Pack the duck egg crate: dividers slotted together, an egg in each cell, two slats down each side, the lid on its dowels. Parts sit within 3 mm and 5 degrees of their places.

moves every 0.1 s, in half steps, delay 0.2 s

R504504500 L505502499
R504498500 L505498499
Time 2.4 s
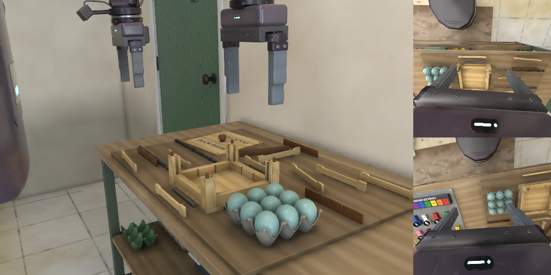C516 R520521396501600500455500589110e493424327 L459524467500600500456501590110e390441457

R503484499e487470483 L506482501e474490494
R503466499e488452484 L506464501e474470494
R504456500e488444484 L505456499e472462493
R504454500e487446483 L504454498e470464492
R504458500e487448483 L504454500e470464492
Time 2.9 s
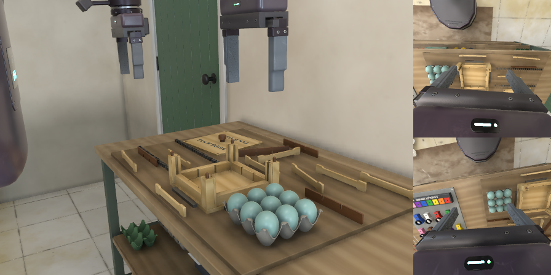C516 R520517396501600500455501589110e492420326 L459520467501600500456501590110e390437457

R504468500e490450485 L506466501e472468496
R504482500e492460486 L506482501e473480498
hold
hold
hold
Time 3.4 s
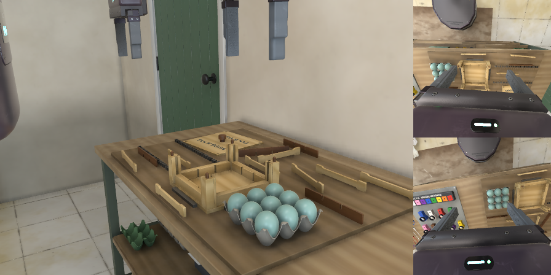C516 R520506396501600500455500589110e493409327 L459509467500600500456501590110e391426457

hold
hold
B499501498
B498505493
B496512485
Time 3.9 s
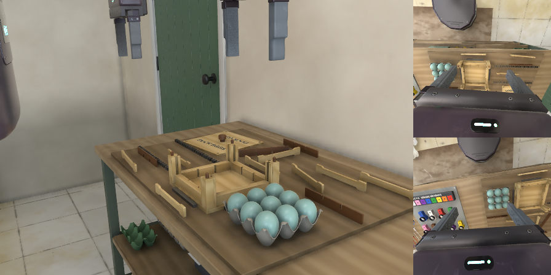C516 R520506396501600500455501589110e493409327 L459509467500600500456501590110e391426457

B493518476
B491524468
B489529461
B487534454
B486539447
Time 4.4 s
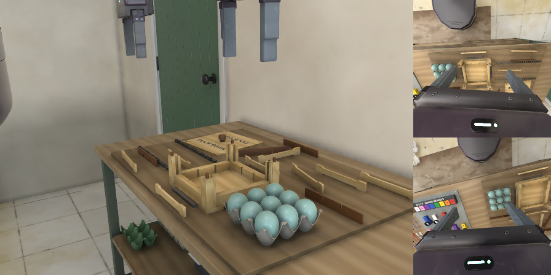C516 R517506394501600500463500593110e485409327 L463509470500600500464500593110e393426464

B485544441
B484547437
B483550433
B482553429
B481555426
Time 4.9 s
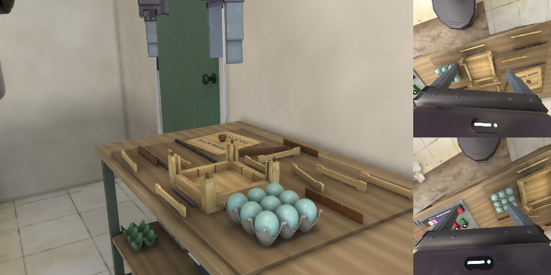C516 R508506390501600500485500599110e464409332 L472509476500600499486501599110e402426485

B481557424
B481558422
B483559420
B484559420
B482557424
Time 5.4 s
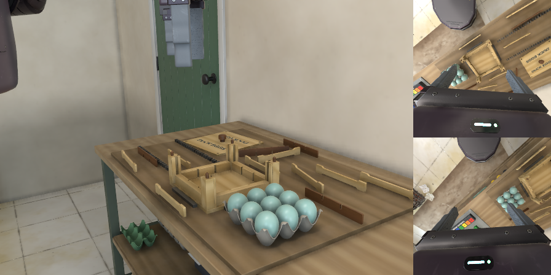C516 R497506386500600500514500599110e436409345 L487509479500600500515500599110e420426510

B481555428
B481552431
B482548434
B484544438
B486540444
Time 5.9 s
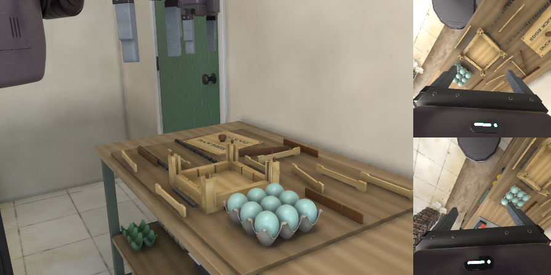C516 R484505394501600498541501591110e415409367 L500509485500600498542501591110e448426529

B487537450
B488532457
B489527464
B491521471
B494515479
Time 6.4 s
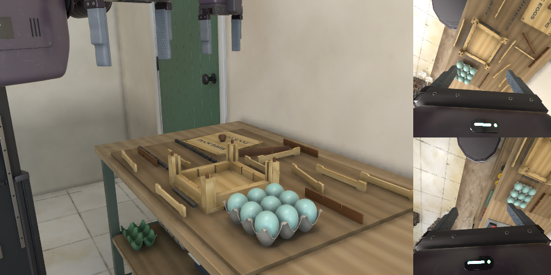C516 R477506394500600499558501581110e403409384 L511509481500600499559501581110e469426536

B497509487
hold
hold
hold
hold
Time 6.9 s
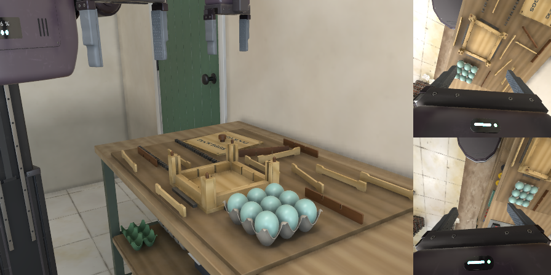C516 R475506394500600499563500578110e400409391 L515509479500600500564501577110e477426537

hold
hold
hold
hold
hold
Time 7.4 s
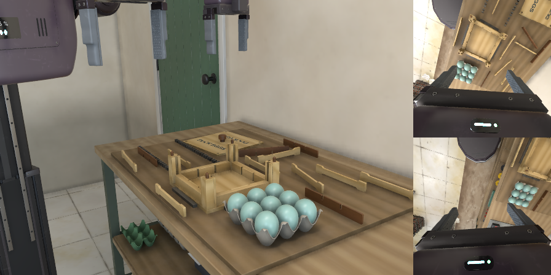C516 R475506395500600499563501578110e400409391 L514509480500600499564501577110e477426538

hold
L501502494
B504502497
R502504497 B510504493
B510504493
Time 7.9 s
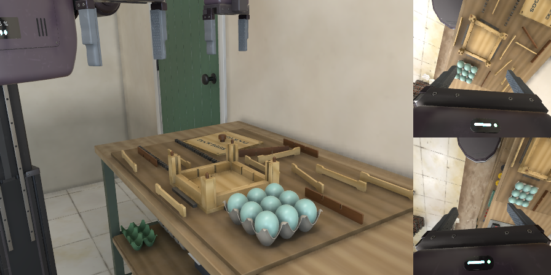C516 R475506395500600499563500578110e400409391 L514509479500600499564501577110e477426538

hold
hold
hold
hold
L499500497
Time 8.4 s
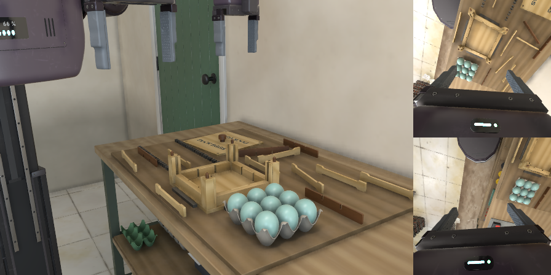C516 R478507392500600499564501577110e403409390 L519510476499600500565501576110e481426535

hold
hold
hold
hold
hold
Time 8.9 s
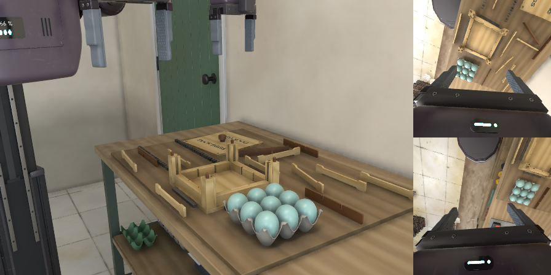C516 R477506392500600499564501577110e403410390 L518510476500600499565501576110e481426535

R498502496 L499502495
L505502496
L514500499498498499500
R505504496 L523498504496498500500
L529496510494496499500
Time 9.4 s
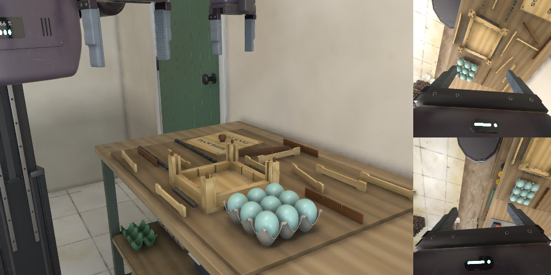C516 R477506392500600499564500577110e402409390 L518509476500600499565501576110e481426535

L534494517492494498500
L541494521490494494500
L545496526490494494500
L550498534489494496500
L555502541487494495500
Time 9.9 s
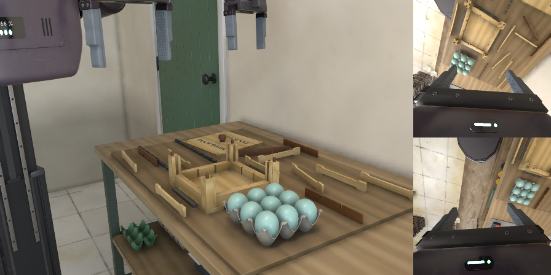C516 R477506392500600499564500577110e402409390 L527508482503600491561505579110e480430541

L556508547487494495500e470544552
L556514551489494496500e472546548
L553522556489494496500e472546544
L551532560489496496500e470548543
L546542559490498497500e477548535
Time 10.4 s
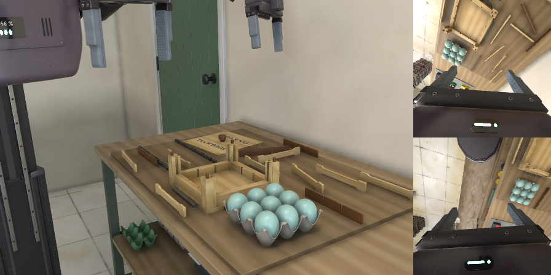C516 R477506392500600499564500577110e402409390 L541510496508597478557513581110e478441550

L543550557494500499500e480546530
L539558555495502497500e484544523
L534564552497504498500e483540520
L527570548500504500500e489536515
L523574544502508501500e494536510
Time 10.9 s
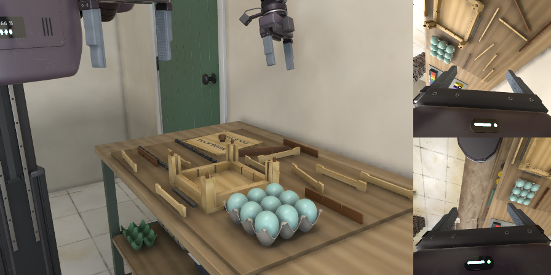C516 R477506392500600499564500577110e402409389 L552524514509595470557520580110e479457556

L522574538503510499500e496532507
L519572534504512500500e501528503
L516570532508516502500e507522500
L515564530511518502500e509518496
L514556527512516500500e507516495
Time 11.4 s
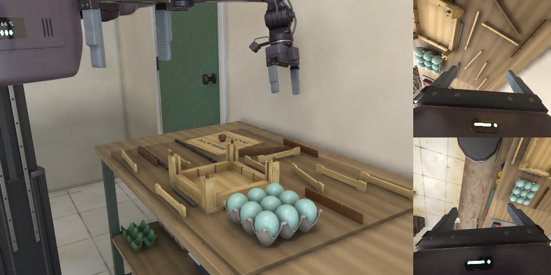C516 R477506392500600499564500577110e402409389 L557542524506595470564519575110e484470555

Re480488507 L513548529513518501500e507514495
L515538530514518499500e509506492
L515530530514518499500e507502492
L515522530514516499500
L517514531514516499500
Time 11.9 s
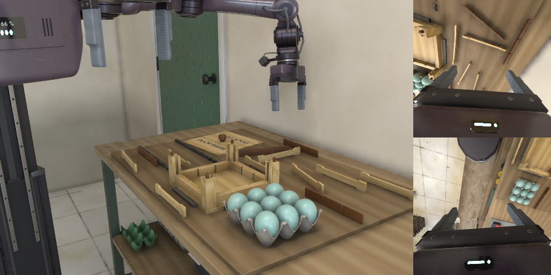C516 R477506392500600499564500577110e402409390 L561557534501598481577512563110e491475549

L517508531514514499500
L516502528514512499500
L514498527512510500500
Re481490505 L512496523510510499500e495488504
L511496520510508499500
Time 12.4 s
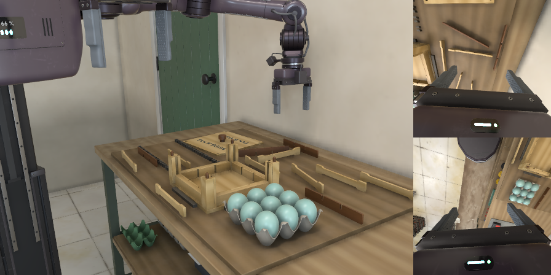C516 R477506392500600499564501577110e402409390 L566559543500600494585504552110e497476544

L510496515509506501500
L504500509504504500500
L504502505
hold
L503502499
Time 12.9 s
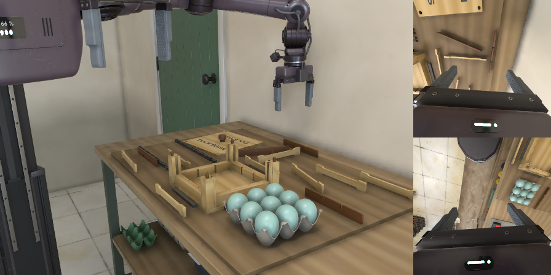C516 R477506392500600499564500577110e402409389 L567558547500600499588500547110e499473542

hold
hold
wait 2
L505504496
hold
L505502496502500501500
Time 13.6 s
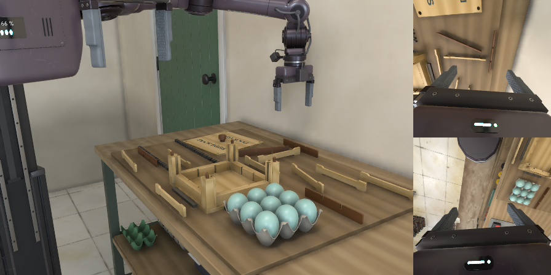C516 R477506392500600499564501577110e402409389 L567558547500600499588500548110e499473542

hold
hold
L501516498500500500460
L504536500500500500460
L517560510500498500460
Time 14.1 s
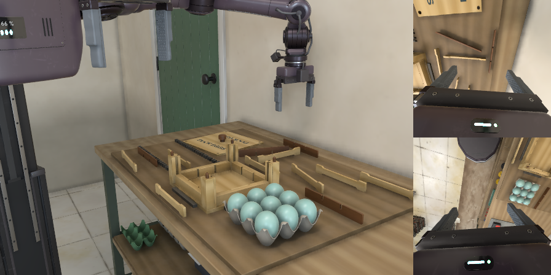C516 R477506392500600499564501577110e402409389 L568559547500600500588500548110e499473541

L529580522
L538590527501500498500
L538586527502500497460e524556451
L524566519501500498460e509544473
L509544508501500498460e498526499
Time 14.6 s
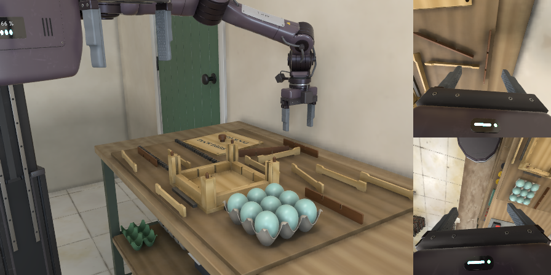C516 R477506392500600499564501577110e402409389 L572576551500600500588500548089e507480530

L503522502501500498460e492506514
L504508500501500498468e494496518
Le493490519
hold
hold
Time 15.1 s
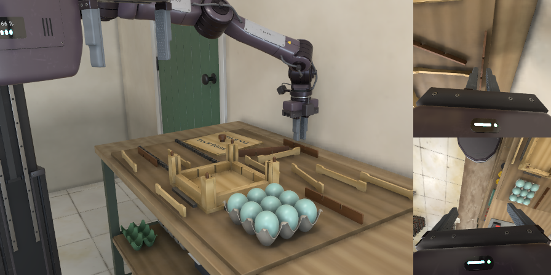C516 R477506392500600499564500577110e402409389 L575586553501600500588499548017e509489523

L505514499
L504526500
L504536500
L507538500500498500486
L507528500
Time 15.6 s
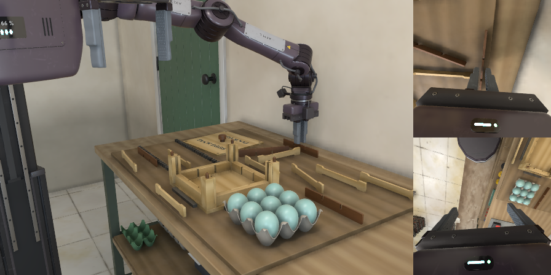C516 R477506392500600499564501577110e402409389 L575588553501600500588499548014e509491522

L506514501
hold
L504506500
hold
hold
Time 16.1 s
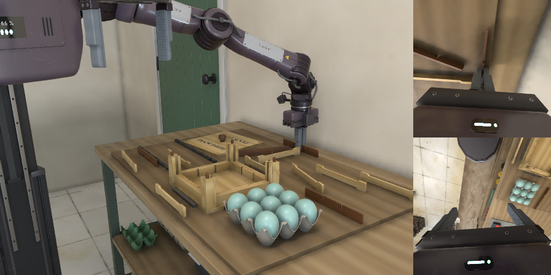C516 R477506392500600499564501577110e402409389 L575594553501600500587499549003e508497519

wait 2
L504490500
L502472497
L492446486
L476428470
L457422450498500503500
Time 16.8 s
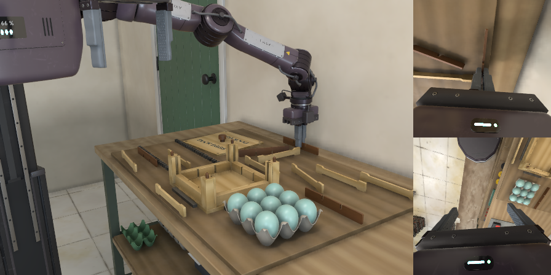C516 R477506392500600499564501577110e402409389 L575591553501600500587499549003e508493521

L446424434
L437430422501500503500
L428442409502500501500
L422462404
L420484403
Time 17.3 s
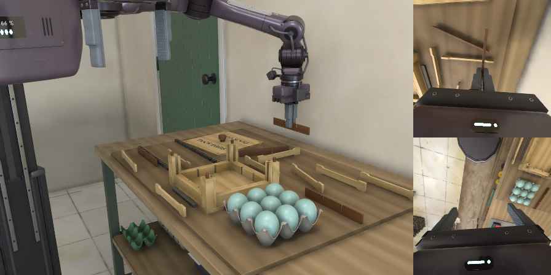C516 R477506392500600499564501577110e402409389 L562570539501600500587499549003e496476544

L419498400499498502500
L419504400
L418506402
L417506403499498502500
L419514404
